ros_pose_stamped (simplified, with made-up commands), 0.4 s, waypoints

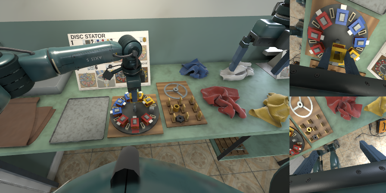R 390 -365 298, 0 0 -100, -25 -97 0, 110. L 483 -2 126, 0 0 -100, 100 9 0, 33. Base. Camera 109 -8 507, 69 -7 -72, -11 -99 0
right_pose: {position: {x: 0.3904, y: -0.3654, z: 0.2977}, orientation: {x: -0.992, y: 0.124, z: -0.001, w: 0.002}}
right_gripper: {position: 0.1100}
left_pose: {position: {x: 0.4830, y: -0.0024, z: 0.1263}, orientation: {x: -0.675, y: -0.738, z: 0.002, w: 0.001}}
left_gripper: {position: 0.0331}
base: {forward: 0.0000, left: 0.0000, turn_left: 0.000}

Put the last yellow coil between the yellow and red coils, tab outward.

right_pose: {position: {x: 0.3903, y: -0.3656, z: 0.2976}, orientation: {x: -0.992, y: 0.124, z: -0.001, w: 0.002}}
left_pose: {position: {x: 0.4660, y: -0.0763, z: 0.1018}, orientation: {x: -0.769, y: -0.639, z: 0.001, w: -0.001}}
left_gripper: {position: 0.0221}
base: {forward: -0.0001, left: -0.0001, turn_left: 0.000}
